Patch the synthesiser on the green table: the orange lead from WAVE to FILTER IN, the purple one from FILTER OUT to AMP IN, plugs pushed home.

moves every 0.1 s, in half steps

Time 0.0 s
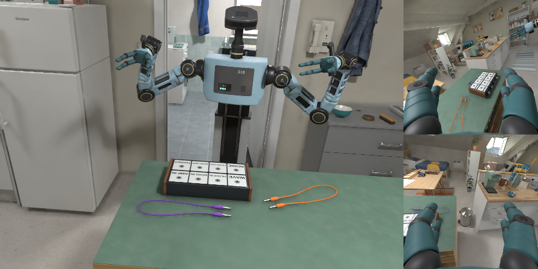C524 R430570567477529407403489521112t519434631i519566631m481566631r481434631e427621652 L618562561418507444448529580112t519566631i519434631m481434631r481566631e656629617

R500500502 L500500502
B500500503
B501499510
B503499520
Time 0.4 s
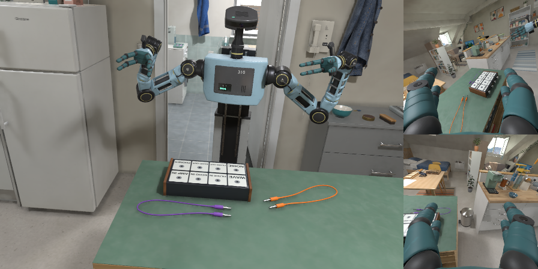C524 R432570565479529407402489519112t519434631i519566631m481566631r481434631e427621650 L619562563419507442446529579112t519566631i519434631m481434631r481566631e656630618

L500498502 B505498529
B506498539
B507497548
B508497555
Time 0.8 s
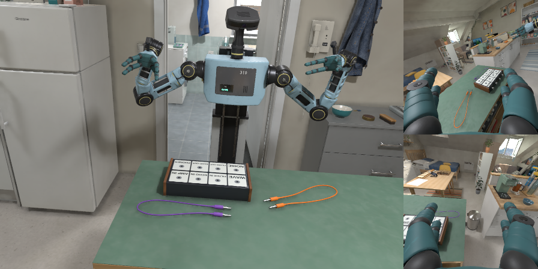C524 R443571548491529405401489506112t519434631i519566631m481566631r481434631e427621634 L629561570427507432437529572112t519566631i519434631m481434631r481566631e659629628

B508497562
B509496568
B510496573
B511496576
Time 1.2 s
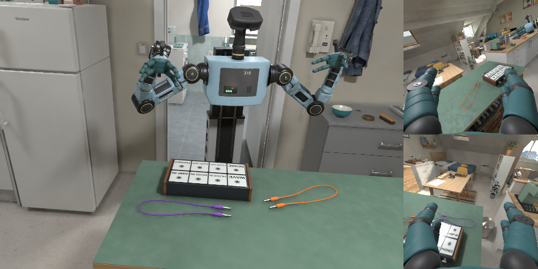C524 R462570527508529405401489488112t519434631i519566631m481566631r481434631e432621606 L641561583440507420425529559112t519566631i519434631m481434631r481566631e660629648

B512496578
B512495580
B511496580
R498498504 B511496578
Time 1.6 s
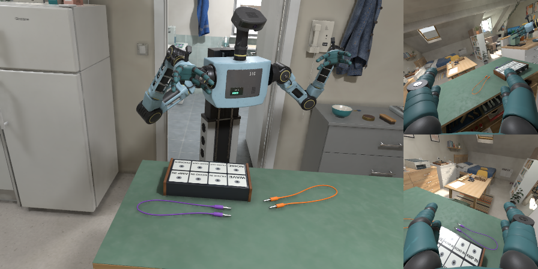C524 R497571503534529410408489462112t519434631i519566631m481566631r481434631e444621575 L654561605464507407411529536112t519566631i519434631m481434631r481566631e656629670

B511496575
B510496571
B510496566
B509496560
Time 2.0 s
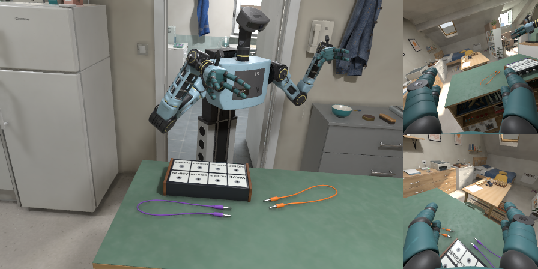C524 R528570491552529420418489443112t519434631i519566631m481566631r481434631e462621549 L660561624485507401406529517112t519566631i519434631m481434631r481566631e647629689

B507497553
B506498545
B505498536
B504498527
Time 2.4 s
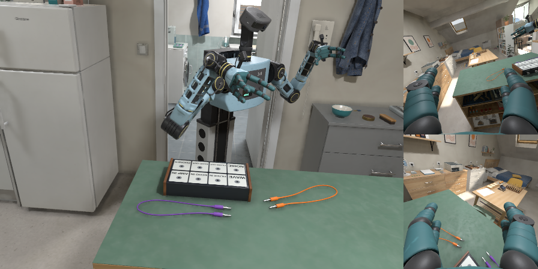C524 R548570488562529427426488433112t519434631i519566631m481566631r481434631e476621536 L662562637498507400404529504112t519566631i519434631m481434631r481566631e640629700

B503499517
B501500507
hold
hold
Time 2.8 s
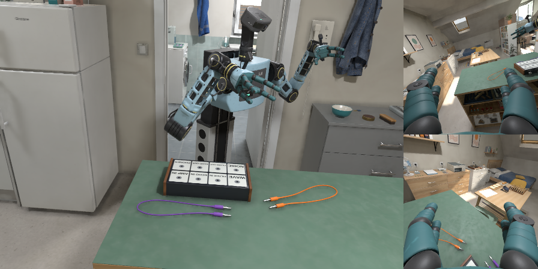C524 R551570487563529428428489432112t519434631i519566631m481566631r481434631e480621533 L662562639500507400404529502112t519566631i519434631m481434631r481566631e638629702

hold
hold
hold
hold
hold
